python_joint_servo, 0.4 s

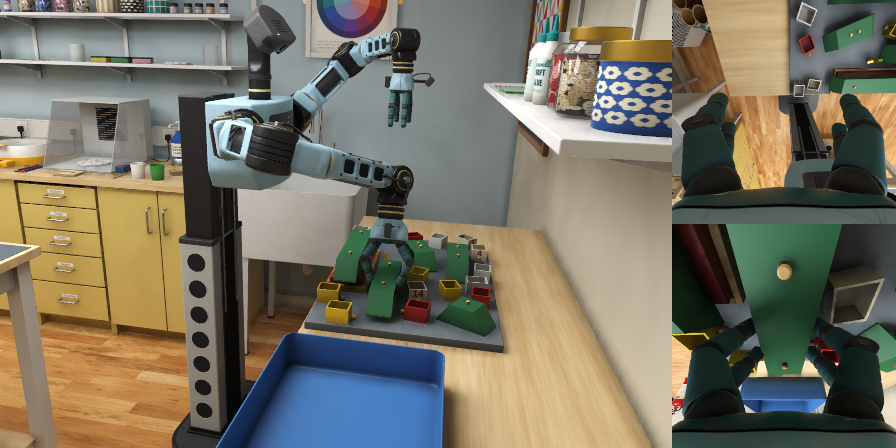R joints 98 55 -112 104 78 -87 48, 471 -314 947, 1 -31 -95, 100 4 0, 47, tips 19 -31 130, 19 32 131, -19 32 131, -19 -31 131. L joints 144 38 -116 96 -48 97 -39, 424 163 1246, 0 0 -100, 0 -100 0, 112, tips 19 66 131, 19 -66 131, -19 -66 131, -19 66 131. Torso joints 741. Base. Camera 616 -1423 1417, -22 93 -30, 97 24 2
right.servo_j([1.709, 0.955, -1.959, 1.816, 1.362, -1.514, 0.844])
right.gripper.move(0.047)
right.move_thumb(0.019, -0.031, 0.130)
right.move_index(0.019, 0.032, 0.131)
right.move_middle(-0.019, 0.032, 0.131)
right.move_ring(-0.019, -0.031, 0.131)
left.servo_j([2.517, 0.658, -2.020, 1.674, -0.846, 1.695, -0.678])
left.gripper.move(0.112)
left.move_thumb(0.019, 0.066, 0.131)
left.move_index(0.019, -0.066, 0.131)
left.move_middle(-0.019, -0.066, 0.131)
left.move_ring(-0.019, 0.066, 0.131)
torso.move(0.741)
base.move(0.000, 0.000, 0.000)

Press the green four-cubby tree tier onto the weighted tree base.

right.servo_j([1.857, 0.998, -1.915, 1.898, 1.429, -1.574, 0.531])
right.gripper.move(0.033)
right.move_thumb(0.019, -0.020, 0.128)
right.move_index(0.019, 0.013, 0.126)
right.move_middle(-0.019, 0.013, 0.126)
right.move_ring(-0.019, -0.014, 0.126)
left.servo_j([2.519, 0.656, -2.018, 1.670, -0.844, 1.699, -0.679])
torso.move(0.739)
